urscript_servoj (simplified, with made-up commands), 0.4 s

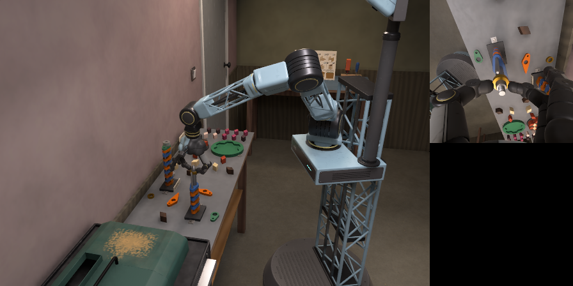R joints -59 47 -67 108 45 57 8, 676 94 228, 2 -11 -99, 82 -56 8, 26, tips 0 -27 158, 30 95 177, 0 22 160, -30 95 176. Torso joints 556. Base. Camera 708 1483 1017, -8 -90 -43, -99 10 -2
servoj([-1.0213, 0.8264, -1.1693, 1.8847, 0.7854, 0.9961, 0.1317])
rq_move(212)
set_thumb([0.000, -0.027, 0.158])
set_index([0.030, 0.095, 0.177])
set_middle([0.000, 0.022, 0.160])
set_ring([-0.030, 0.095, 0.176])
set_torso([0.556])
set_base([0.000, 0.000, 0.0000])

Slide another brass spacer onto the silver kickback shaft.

servoj([-0.9805, 0.8749, -1.0952, 1.9090, 0.8520, 0.9199, 0.0957])
rq_move(236)
set_thumb([0.000, -0.017, 0.154])
set_middle([0.000, 0.007, 0.153])
set_ring([-0.030, 0.094, 0.177])
set_torso([0.555])
set_base([0.000, 0.000, -0.0002])
